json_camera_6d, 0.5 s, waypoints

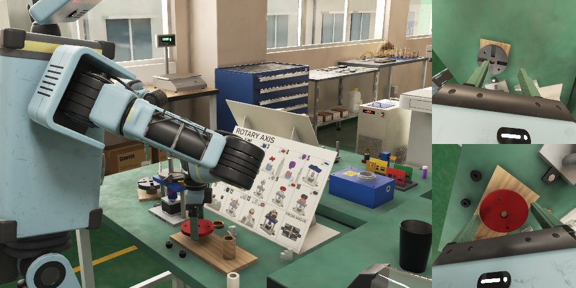R -54 237 1298, 2 96 29, 9 -29 95, 110. L -212 45 1639, 2 96 28, 98 -7 19, 64. Base. Camera 643, -2 -96 -28
{"right": {"position": [-0.054, 0.237, 1.298], "rotation": [-0.996, -0.010, 0.093, 0.091, -0.287, 0.954], "gripper": 0.110}, "left": {"position": [-0.212, 0.045, 1.639], "rotation": [-0.201, -0.275, 0.940, 0.979, -0.072, 0.189], "gripper": 0.064}, "base": [0.000, 0.000, 0.000]}

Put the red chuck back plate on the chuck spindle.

{"right": {"position": [-0.054, 0.237, 1.298], "rotation": [-0.996, -0.010, 0.093, 0.092, -0.286, 0.954], "gripper": 0.084}, "left": {"position": [-0.212, 0.046, 1.639], "rotation": [-0.202, -0.275, 0.940, 0.979, -0.072, 0.189], "gripper": 0.064}, "base": [0.000, 0.000, 0.000]}
